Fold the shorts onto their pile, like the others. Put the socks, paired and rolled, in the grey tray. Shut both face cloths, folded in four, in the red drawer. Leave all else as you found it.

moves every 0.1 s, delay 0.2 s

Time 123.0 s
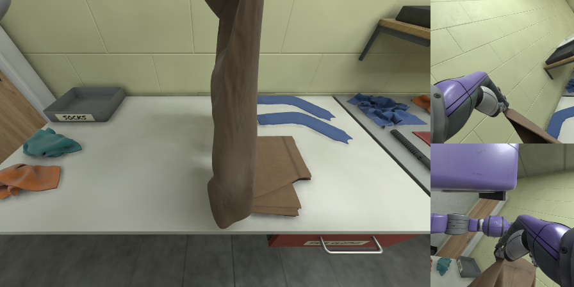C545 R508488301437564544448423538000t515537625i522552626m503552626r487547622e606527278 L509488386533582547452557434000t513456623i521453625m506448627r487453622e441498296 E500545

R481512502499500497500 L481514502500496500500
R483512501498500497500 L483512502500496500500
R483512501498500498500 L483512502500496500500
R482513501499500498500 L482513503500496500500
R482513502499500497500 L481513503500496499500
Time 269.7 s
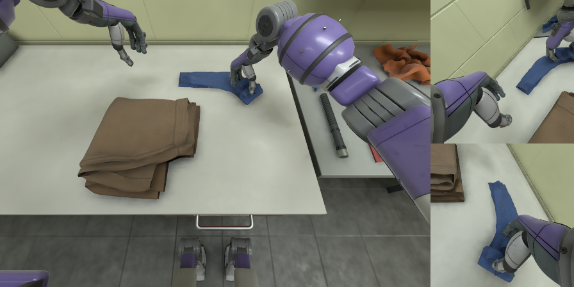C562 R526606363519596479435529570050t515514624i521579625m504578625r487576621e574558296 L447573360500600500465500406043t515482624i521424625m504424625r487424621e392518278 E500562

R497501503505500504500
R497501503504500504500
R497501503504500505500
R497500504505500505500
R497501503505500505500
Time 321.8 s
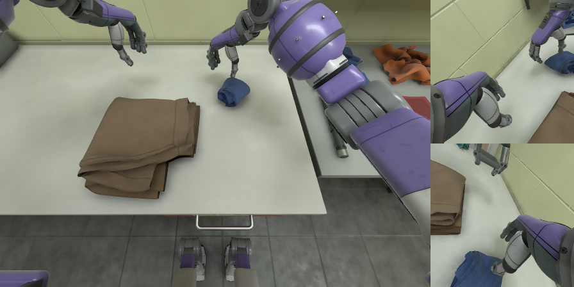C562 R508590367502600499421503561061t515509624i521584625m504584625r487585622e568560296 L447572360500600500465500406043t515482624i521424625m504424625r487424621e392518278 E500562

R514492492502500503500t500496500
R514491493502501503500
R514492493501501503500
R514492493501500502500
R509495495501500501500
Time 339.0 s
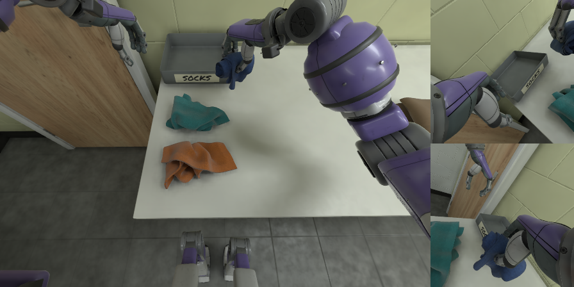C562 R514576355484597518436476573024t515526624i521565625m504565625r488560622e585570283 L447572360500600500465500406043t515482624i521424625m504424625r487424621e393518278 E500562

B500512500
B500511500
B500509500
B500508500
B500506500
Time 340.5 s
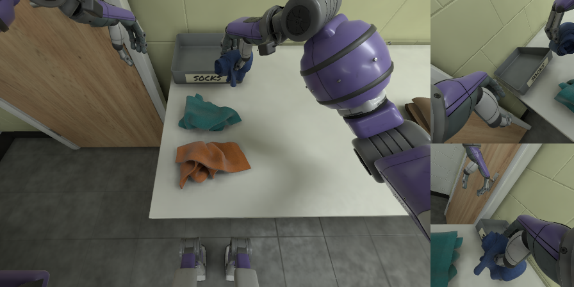C562 R512576360483597520438474574024t515526624i521565625m504565625r488560622e582570284 L447572360500600500465500406043t515482624i521424625m504424625r487424621e391518279 E500562

R485500544502508501500
R485501542503508501500
R486505540503508502500
R489510537504506502500
R491511535505505502500
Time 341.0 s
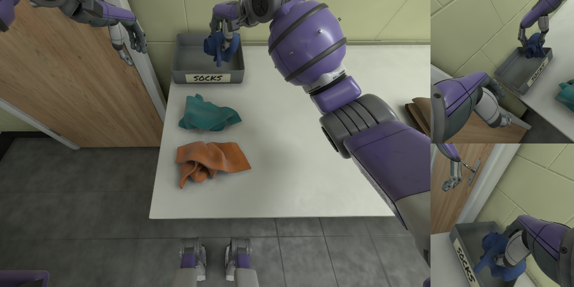C562 R504577383485596525450471582024t515526624i521565625m504565625r488560622e566565294 L447572360500600500465500406043t515482624i521424625m504424625r487424621e391518278 E500562

R490512536505505502500
R490511536504505502500
R491512534504505502500
R494516521
R497520508502502500500
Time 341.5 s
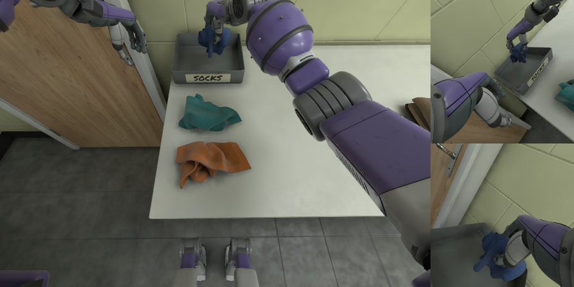C562 R499583402484593532459464584024t515526624i521565625m504565625r488560622e551558300 L447572360500600500465500406043t515482624i521424625m504424625r487424621e392518278 E500562

R500522502
R500523501
R500523501
R500522500
R502517497498500499500e501498501
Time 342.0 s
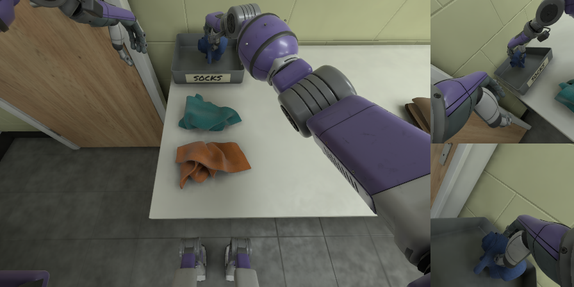C562 R498594406484593534461462584024t515526624i521565625m504565625r488560622e544556301 L447572360500600500465500406043t515482624i521424625m504424625r487424621e391518278 E500562

R503513492495500497500
R505510491494500497500
R505512490493500497500
R504509491493500497500
R504506492494500497500
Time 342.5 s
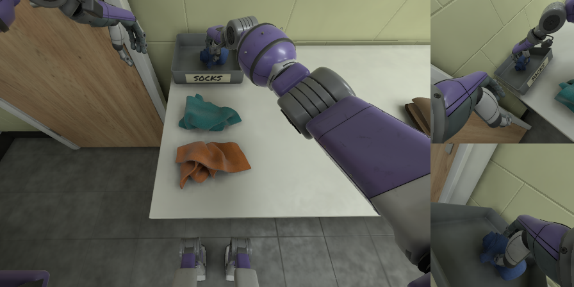C562 R500602403487595528460470586024t515526624i521565625m504565625r488560622e544557301 L447573360500600500465500406043t515482624i521424625m504424625r487424621e391518278 E500562

R504505492494500497500
R504506493495500498500
R502504496497500499500
R501503498
hold
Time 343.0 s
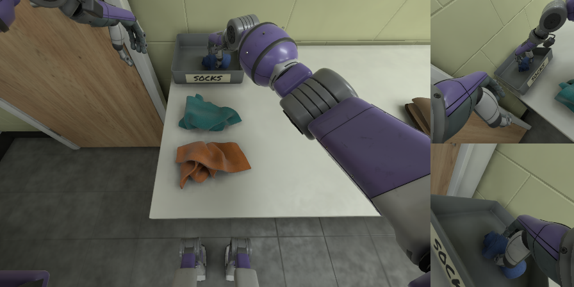C562 R502605398492598518459480589024t515526624i521565625m504565625r488560622e545557301 L447573360500600500465500406043t515482624i521424625m504424625r487424621e391518279 E500562

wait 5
R500502502t500501500i500501500m500502501r500501500
R499501503t499491501i500511502m500512502r499513502
Rt499477501i500525501m500523502r500529501
Rt500473500i500529500m500526501r500532500
Rt500479499i500523498m500522498
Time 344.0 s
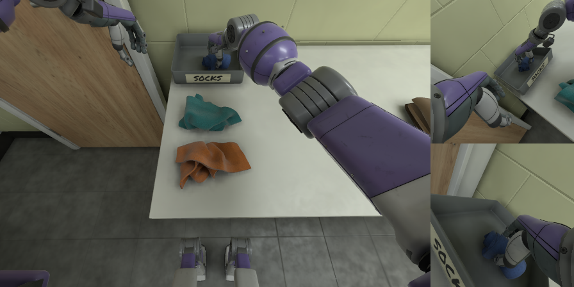C562 R502605399492598518459480589029t515524625i521568626m504568626r487564622e545556301 L447573360500600500465500406043t515482624i521424625m504424625r487424621e392518279 E500562

Ri500510498m500512498r500512498
Ri500502499m500505499
hold
hold
R500490500m500499500
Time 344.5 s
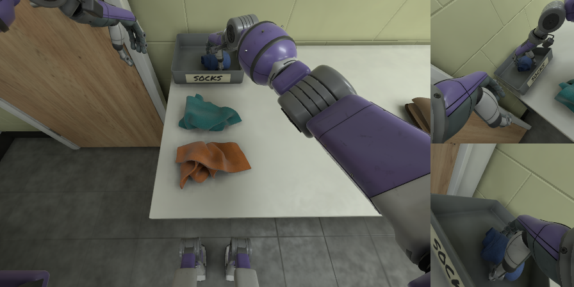C562 R501605399492598517459481589086t515496625i521598625m504598625r487597622e544556301 L447573360500600500465500406043t515482624i521424625m504424625r487424621e392518279 E500562

R500475500
R501466499501500500500
R501465498
R501465498
R501465499i500498500m500499500r500499500
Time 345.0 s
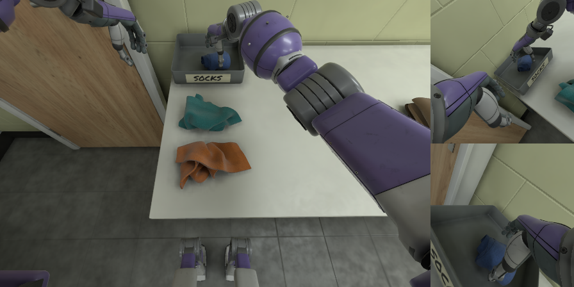C562 R501597399492598518459480589086t515496624i521597625m504597625r487598622e547555301 L447573360500600500465500406043t515482624i521424625m504424625r487424621e392518278 E500562

R508470490t500506500i500492500m500493500r500493500
R519479478498500500500t500511500i500494500m500489500r500489500
R527484470497500499500t500511500i500494500m500495500r500495500e541512491
R528486469497500499500t500503500i500495500m500495500r500495500
R527486468497500499500i500498500m500499500
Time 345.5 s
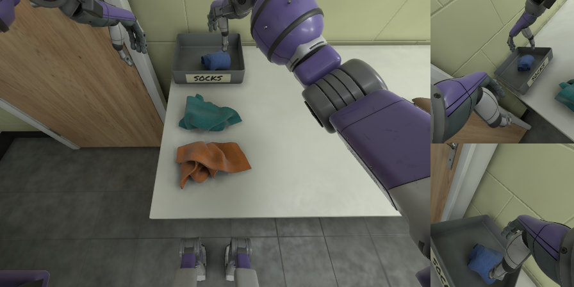C562 R506580394492598518459481589075t515501625i521591625m504591625r487592622e557555301 L447573360500600500465500406043t515482624i521424625m504424625r487424621e392518278 E500562

R528485468496499499500t501508500i500494501m500496500r500493500
R531490468496500498500t500502500i500496500r500497500
R535496468496501498500t500503500i500495500m500495500r500495500
R537500468495502499500t500503500i500496500m500495500r500496500
R537501468495502499500t500503500i500497500
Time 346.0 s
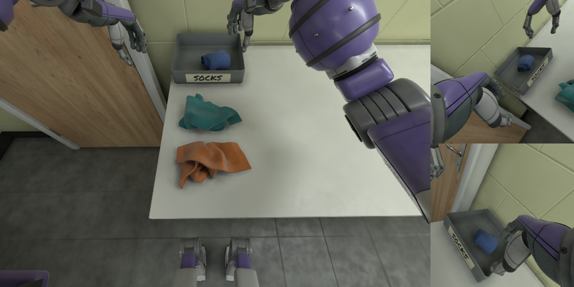C562 R521572377494599513459486590060t515510625i521584626m504585625r487584622e576558295 L447572359500600500465500406043t515482624i521424625m504424625r487424621e391518278 E500562

R538501468496502498500t500503500
R538501468496502498500t500505500i500496500m500498500
R537501468495503499500t501517498i500490499m500494499
R538501468495503499500t500501500i500501500m500499500
R538501468496502498500i500503500m500501500
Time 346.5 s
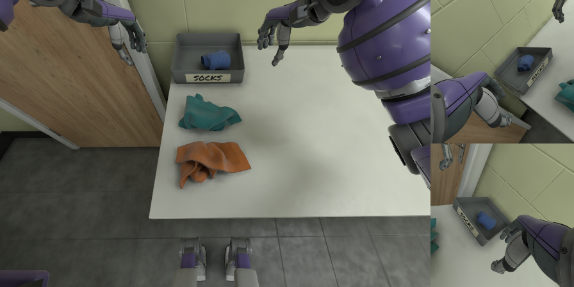C562 R540572359498600507462492592052t515513625i521580625m504580625r487580622e593561283 L447572359500600500465500406043t515482624i521424625m504424625r487424621e391518278 E500562

R537501468496502498500e532489468
R526501478
R511500491i500501500
hold
R500500500499500500500
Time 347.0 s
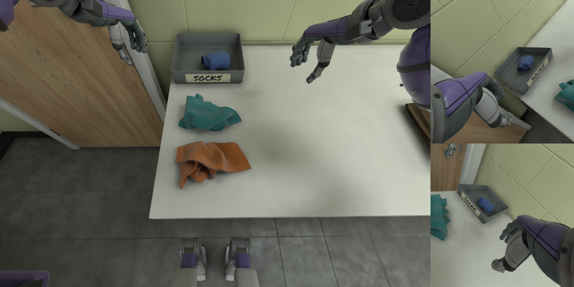C562 R559572343500600501466499594050t515515625i521579625m504579625r487580622e609557268 L447572360500600500465500406043t515482624i521424625m504424625r487424621e391518279 E500562

R500500500
R500500500t500501500i500499500m500499500r500499500 Lt500499500i500501500m500501500r500501500
R488506499500503500500t500505500i500493500m500495500r500493500 L510503497499498500500m501500500r500504500
R471513496500506500500i500490500r500495500 L522507492497495501500t501488498i500506499m500503499
R461517495500508500500t500505500i500495500m500495500r500495500 L530510489495493501500t500497500i500503500m500503500r500502500
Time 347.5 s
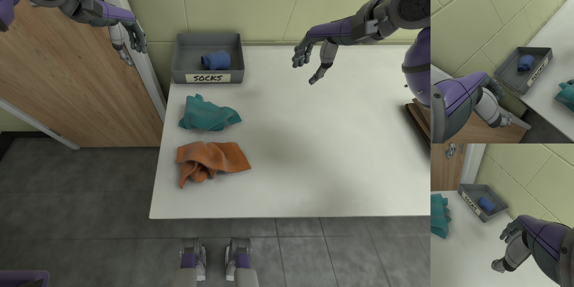C562 R559572343500600500466500594050t515514625i521580625m504579625r487580622e609557267 L447572360500600500465500406042t515482624i521424625m504424625r487424621e391518278 E500562

R459517495500509500500t500505500i500496500m500495500r500495500 L532510489495492501500t501492499i500505500r500501500
R459517495500509500500t500505500m500495500 L532511489496492501500t500504501i500498501m500499501
R459517494500509500500t500505499i500496500m500499500 L532511488496493501500t500498500i500501500m500501500e519497518
R460517494500508500500t500501500i500499500m500499500 L531510488495493501500t499504501i500499500e522496519
R459518494500508500500t500501500m500499500 L532510489495493501500m500502500e523498519
